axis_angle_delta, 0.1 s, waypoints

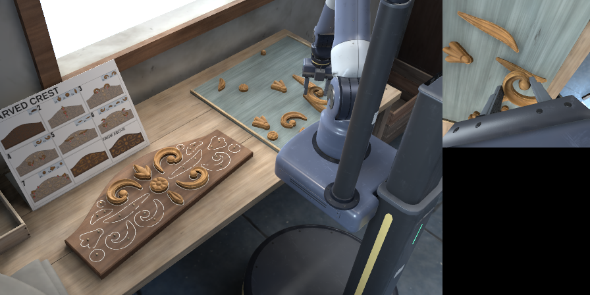R 334 -234 82, 0 -1 -100, -76 -65 0, 57. Base. Camera -442 916 1136, 53 -48 -70, -67 -74 0

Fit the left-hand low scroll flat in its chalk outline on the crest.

position: 0.3 6.4 0.0; rotation: 0.06 0.07 1.00 6.0; gripper: 4.7
base: 0.0 0.0 0.0
